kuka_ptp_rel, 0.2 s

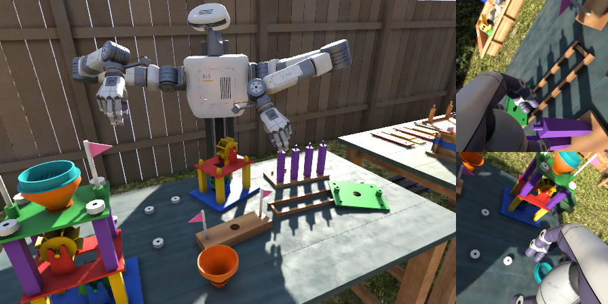R joints 130 77 -110 123 81 -75 48, 481 -321 301, 0 0 -100, 100 0 0, 53, tips 15 13 124, 24 80 125, 6 81 126, -10 40 66, -21 39 60. L joints 111 42 -117 133 60 -95 99, 446 210 162, -8 30 -95, -97 -25 0, 43, tips 15 -18 125, 24 -75 125, 7 -76 125, -10 -40 66, -21 -39 60. Torso joints 591. Base. Camera 1325 -9 529, -92 3 -40, 5 100 -4

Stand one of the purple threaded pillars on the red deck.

R: PTP_REL {A1 -0.23, A2 0.17, A3 -0.18, A4 -0.06, A5 -0.21, A6 0.32, A7 -0.14}
L: PTP_REL {A1 -2.64, A2 0.30, A3 -1.45, A4 -0.16, A5 -3.47, A6 0.60, A7 0.96}
L: GRIP(43.1)
SET_torso({t1 1.6})
